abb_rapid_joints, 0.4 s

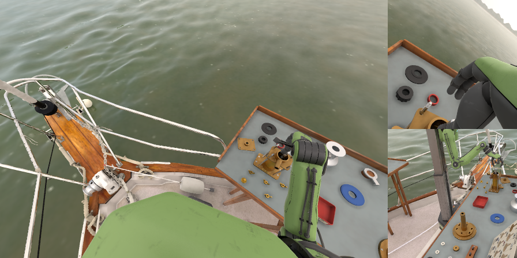R joints 7 21 122 -87 29, 507 -288 232, 14 -7 -99, 90 -40 16, 50, tips 15 14 125, 24 79 125, 7 79 126, -10 40 66. Torso joints 920. Base. Camera 116 23 772, 52 19 -83, 34 -94 0
MoveAbsJ [7.3,20.9,121.6,-87.3,29.1], vmax, fine, tool0;
g_MoveTo 50.0;
Set_thumb [14.8,14.2,124.5];
Set_index [24.1,78.9,125.3];
Set_middle [6.7,79.4,125.7];
Set_ring [-9.7,40.4,65.7];
Set_torso [919.9];
Set_base [0.0,0.0,0.0];

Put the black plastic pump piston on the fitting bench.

MoveAbsJ [3.3,24.4,120.9,-84.3,35.0], vmax, fine, tool0;
g_MoveTo 49.8;
Set_thumb [14.8,14.3,124.5];
Set_index [24.1,79.0,125.3];
Set_middle [6.7,79.5,125.7];
Set_ring [-9.7,40.4,65.8];
Set_base [0.1,0.0,0.0];
